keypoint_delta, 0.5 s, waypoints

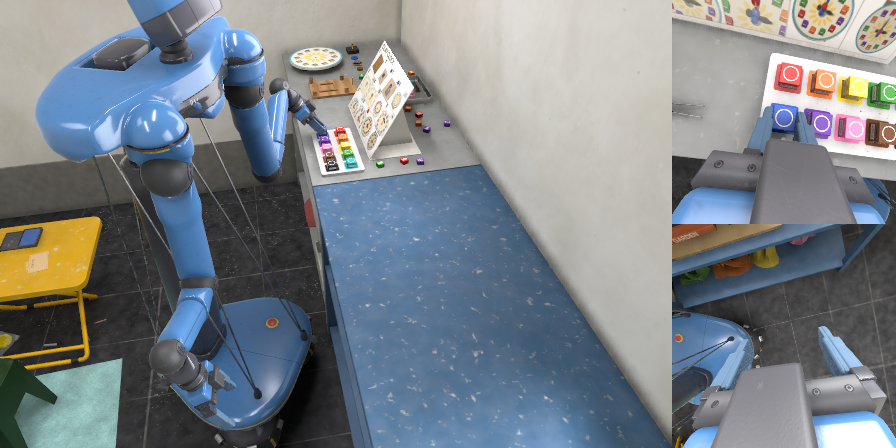R -305 1169 760, 43 90 5, 11 0 -99, 94. L -102 1059 1865, 60 79 9, 16 0 -99, 32. Base. Camera 1884, -3 63 77, 100 4 0

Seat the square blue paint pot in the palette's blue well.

R500500500 L502503498494501532504500469 B500500500
